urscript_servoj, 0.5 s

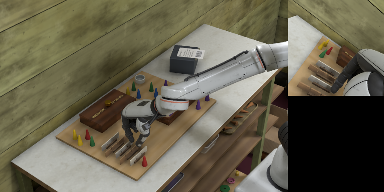R joints -49 0 114 -59 52 61, 497 347 68, 8 0 -100, 100 2 8, 0, tips 22 51 176, 23 82 178, 9 62 105, -14 57 94, -31 55 84. Torso joints 304. Camera -393 1241 1182, 55 -59 -59, -74 -68 -2
servoj([-0.8516, 0.0025, 1.9968, -1.0262, 0.9017, 1.0708])
rq_move(255)
set_thumb([0.022, 0.051, 0.176])
set_index([0.023, 0.082, 0.178])
set_middle([0.009, 0.062, 0.105])
set_ring([-0.014, 0.057, 0.094])
set_little([-0.031, 0.055, 0.084])
set_torso([0.304])

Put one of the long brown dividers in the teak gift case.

servoj([-0.8536, 0.0472, 2.0263, -1.0717, 0.8480, 1.1747])
set_little([-0.030, 0.055, 0.084])
